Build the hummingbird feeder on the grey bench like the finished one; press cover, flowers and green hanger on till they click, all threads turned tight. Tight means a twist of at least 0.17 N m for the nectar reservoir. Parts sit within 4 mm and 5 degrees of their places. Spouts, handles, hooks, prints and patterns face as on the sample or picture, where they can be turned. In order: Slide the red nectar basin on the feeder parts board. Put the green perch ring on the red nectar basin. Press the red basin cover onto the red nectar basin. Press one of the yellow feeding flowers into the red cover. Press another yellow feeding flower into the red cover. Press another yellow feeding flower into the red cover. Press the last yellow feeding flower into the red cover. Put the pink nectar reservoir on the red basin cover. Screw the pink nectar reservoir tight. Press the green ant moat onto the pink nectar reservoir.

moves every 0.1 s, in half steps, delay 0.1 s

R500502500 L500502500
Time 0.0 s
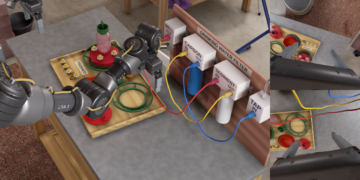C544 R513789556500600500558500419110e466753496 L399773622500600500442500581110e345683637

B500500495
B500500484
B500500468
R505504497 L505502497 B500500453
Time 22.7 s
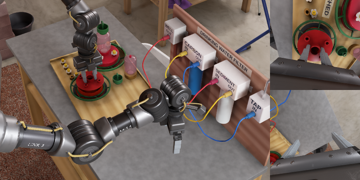C544 R532789488500600500519500402110e464753453 L453829600502600501590497544034e418718628

L502510501506498490500
L500512500504500493500
L500512500
L497510497
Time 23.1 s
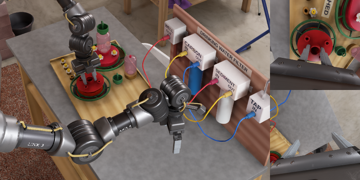C544 R532789488500600500519500402110e464753453 L453831600509600505589490545034e416719628

L495508496499500502500
L495508496498500506500
L498508499494500510500
L502510501494500513500
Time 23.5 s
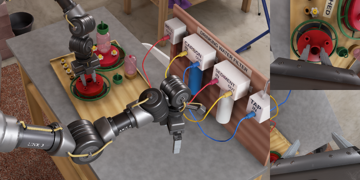C544 R532789488500600500519500402110e464753453 L452832600506600504589493545034e416720628

L503510503495500512500
L502514501496500507500e515492494
L500520500
L500528500
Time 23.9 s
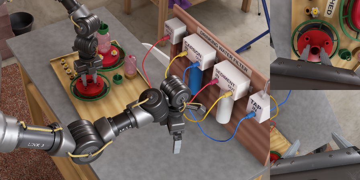C544 R532789488500600500519500402110e464753453 L452833600499600500589501545034e420721626

L500536500
L500536500
hold
hold
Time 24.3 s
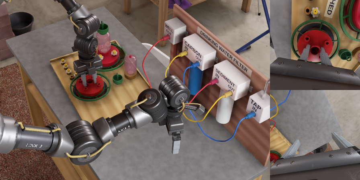C544 R531789488500600500519500402110e464753453 L452834600499600500589500545034e420721625

hold
hold
L500520500
L500506500500500500513
L500504500
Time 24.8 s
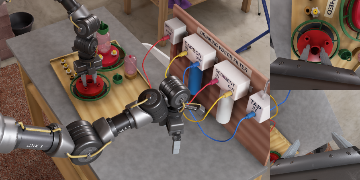C544 R531789488500600500519500402110e464754453 L452834600499600500589500545034e420721626

hold
hold
L498500499
L500488500
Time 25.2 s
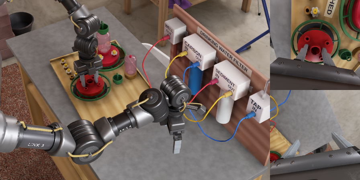C544 R532789488500600500519500402110e464754453 L452834600499600500589500545047e420721626

L499476504
L487468518
L469470534
L454486552
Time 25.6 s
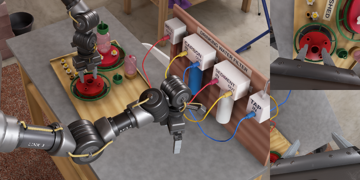C544 R532789488500600500519500402110e464753453 L451828602499600500589500545047e417718628

L443508565500500500479
L445526566e443486525
L451530558e453490518
L464526543e466492513
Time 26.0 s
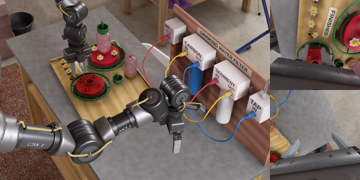C544 R532789488500600500519500402110e464753453 L440830615500600500589500545034e406715634

L476520529
L488516514
L495514506
L500512500
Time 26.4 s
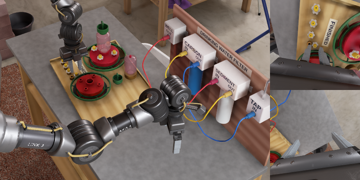C544 R532789488500600500519500402110e464753453 L435833621499600500589500545026e402716635

L501510498
L501508498
L500506500
hold
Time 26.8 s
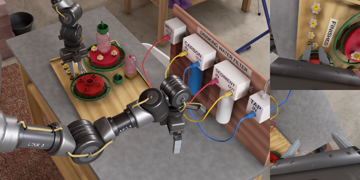C544 R532789488500600500519500402110e464753453 L436835621499600500589500545026e402717635

L500504500
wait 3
L500508500
L500516500
L502522501
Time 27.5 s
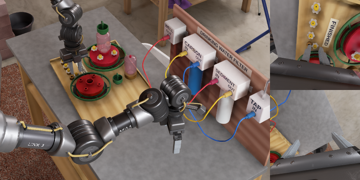C544 R532789488500600500519500402110e464753453 L436835621499600500589500545026e403717635

L500526500
L500518500
hold
L500502500
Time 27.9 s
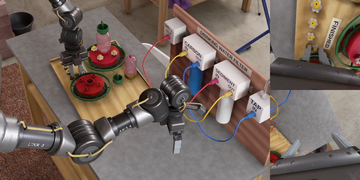C544 R532789488500600500519500402110e464753453 L436839621499600500589500545026e404720633

L500502500500500500474
hold
hold
hold
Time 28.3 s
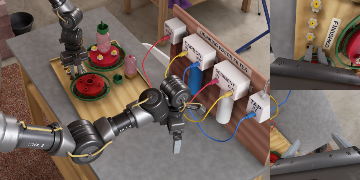C544 R532789488500600500519500402110e464753453 L436839621499600500589500545012e404720633

L500500500
L500484500
L501466496500502500500
L508446481498510499500
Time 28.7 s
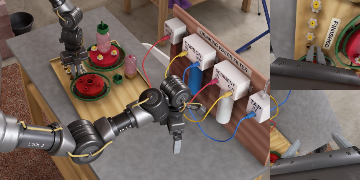C544 R532789488500600500519500402110e464753453 L436838621499600500589500545010e403719634

L515434460500518500500
L524436440500528500500
L529448428500534500500e532468496
L527466437499530502500
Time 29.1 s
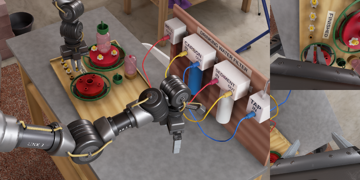C544 R532789488500600500519500402110e464753453 L438825613500600500594500534010e402712636

L520480454500522503500
L509496476500512500500
L501508493
L498512499
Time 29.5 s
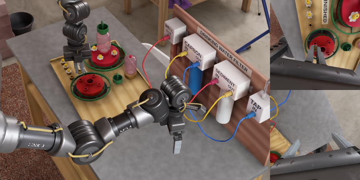C544 R532789488500600500519500402110e464754453 L442820604499600500598501518010e409710634

L500510500
L502508501
hold
L501506498
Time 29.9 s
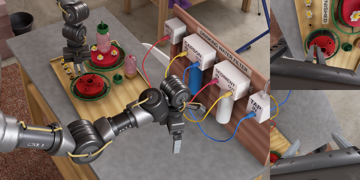C544 R532789488500600500519500402110e464754453 L442821603500600500598500517010e409711634

hold
hold
L500502500
hold
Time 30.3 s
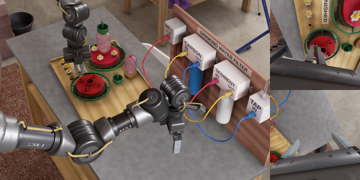C544 R532789488500600500519500402110e464754453 L442822603500600500598500517010e409712633

L500510500
L499526502
L499534502
L502530501
L500524500
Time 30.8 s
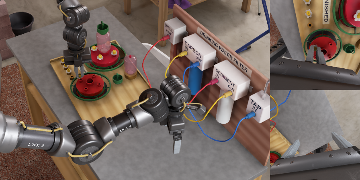C544 R532789488500600500519500402110e464754453 L442826604500600500598500517010e410714633

L500520500
L500522500
L500522500
L500522500
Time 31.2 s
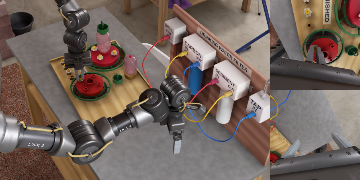C544 R532789488500600500519500402110e464754453 L442829604500600500598500517010e411716632

L500524500
hold
hold
L500514500
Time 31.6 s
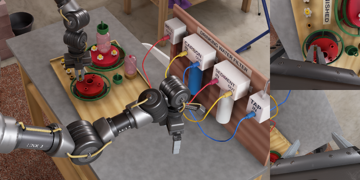C544 R531789488500600500519500402110e464754453 L442829604500600501598500517010e411717631

L500504500499500502513
hold
L500502500
hold
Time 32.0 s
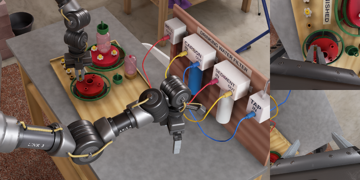C544 R532789488500600500519500402110e464754453 L442829604499600500598501517011e411716632

L498498499
L500488500
L499478504
L484476523e472466518
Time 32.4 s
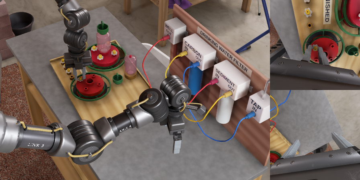C544 R532789488500600500519500402110e464754453 L442828604499600500598501517023e411716632

L467486543500500500503e451468524
L454504561e441478524
L448524569e438488521
L450532570e442496517
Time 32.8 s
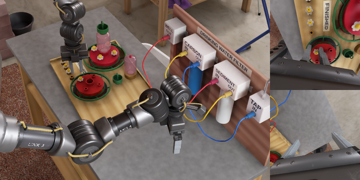C544 R532789488500600500519500402110e464753453 L438825610500600500598500517026e403712636

L457530561e444500514
L466524547e455500510
L476518532
L490514515
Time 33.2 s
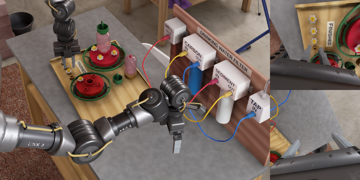C544 R532789488500600500519500402110e464753453 L428831624499600500598501517026e393713638

L498514506
L500512500
L500510500
L500508500
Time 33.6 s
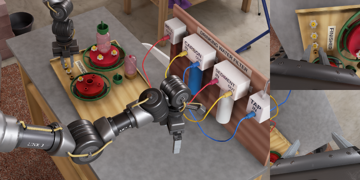C544 R532789488500600500519500402110e464753453 L426833626499600500598501517026e393714638

L500506500
hold
L501504498
hold
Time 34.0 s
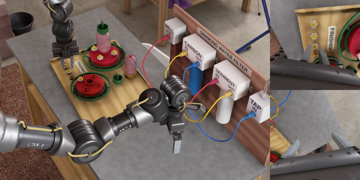C544 R532789488500600500519500402110e464753453 L426834626500600500598500517026e393715638

hold
hold
L500508500
L500516500
L500524500
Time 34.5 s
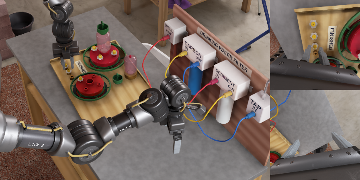C544 R532789488500600500519500402110e464753453 L427835626500600500598500517026e394715637

L500526500
L500518500
hold
hold
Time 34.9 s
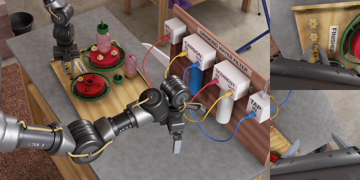C544 R532789488500600500519500402110e464753453 L427838626499600500598501517026e395718636

L500502500500500500474
hold
hold
hold
hold
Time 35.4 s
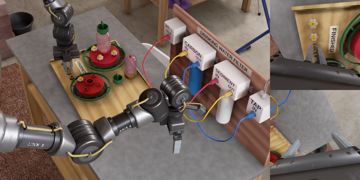C544 R532789488500600500519500402110e464753453 L427838626499600500598501517012e395718636

hold
L500500500
L500484500
L503466497
L511448481500502500500
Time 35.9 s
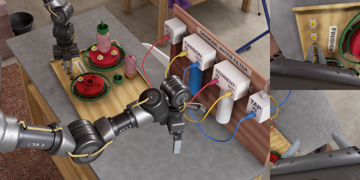C544 R532789488500600500519500402110e464753453 L427836626499600500598501517011e395717637

L523442460500504500500
L543450437500506500500
L554464420500508500500e548482493
L559472411500510500500
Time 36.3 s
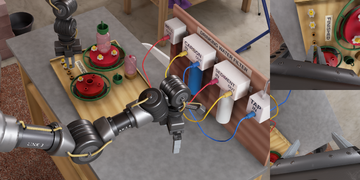C544 R532789488500600500519500402110e464753453 L432825617500600500599500514011e395712638

L559476411500510500500
L556482414500508500500
L552488419499508502500
L542496434499506502500
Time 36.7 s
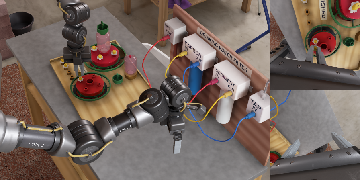C544 R532789488500600500519500402110e464753453 L443820600500600500600500508011e409713633

L530502452500504500500
L515508476
L505512491500502500500
L500512500
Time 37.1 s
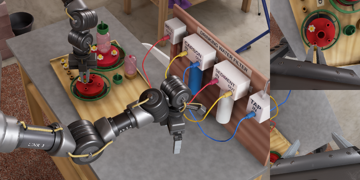C544 R532789488500600500519500402110e464753453 L449820590500600500600500505011e419715628

L499510502
L500508500
L500506500
hold
